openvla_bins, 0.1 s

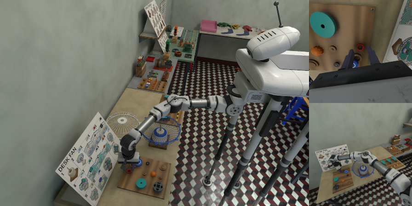R -148 375 1154, -7 78 62, -100 -3 -7, 39. Base. Camera 1044, 5 -79 -61

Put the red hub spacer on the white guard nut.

128 129 129 128 128 128 91 128 128 128
